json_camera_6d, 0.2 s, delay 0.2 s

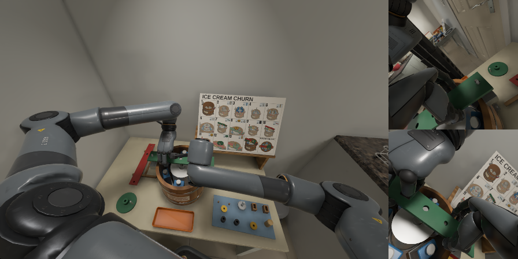R 17 138 597, 1 74 67, 11 -67 74, 48, tips 17 14 124, 26 78 125, 6 78 125, -14 43 56. L -131 131 608, 1 75 66, 10 -66 75, 48, tips 16 -11 123, 26 -75 125, 6 -76 125, -14 -43 56. Base. Camera 746, 0 -74 -67
{"right": {"position": [0.017, 0.138, 0.597], "rotation": [-0.994, -0.064, 0.091, 0.111, -0.667, 0.737], "gripper": 0.048, "thumb": [0.017, 0.014, 0.124], "index": [0.026, 0.078, 0.125], "middle": [0.006, 0.078, 0.125], "ring": [-0.014, 0.043, 0.056]}, "left": {"position": [-0.131, 0.131, 0.608], "rotation": [-0.995, -0.058, 0.079, 0.097, -0.657, 0.748], "gripper": 0.048, "thumb": [0.016, -0.011, 0.123], "index": [0.026, -0.075, 0.125], "middle": [0.006, -0.076, 0.125], "ring": [-0.014, -0.043, 0.056]}, "base": [0.000, 0.000, 0.000]}

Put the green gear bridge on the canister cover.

{"right": {"position": [0.017, 0.146, 0.604], "rotation": [-0.994, -0.068, 0.088, 0.111, -0.666, 0.738], "gripper": 0.033, "thumb": [0.020, 0.041, 0.119], "index": [0.025, 0.064, 0.123], "middle": [0.006, 0.064, 0.122], "ring": [-0.014, 0.043, 0.056]}, "left": {"position": [-0.130, 0.138, 0.613], "rotation": [-0.995, -0.063, 0.074, 0.097, -0.656, 0.748], "gripper": 0.033, "thumb": [0.019, -0.038, 0.119], "index": [0.025, -0.061, 0.122], "middle": [0.006, -0.061, 0.121], "ring": [-0.013, -0.043, 0.056]}, "base": [0.000, 0.000, 0.000]}
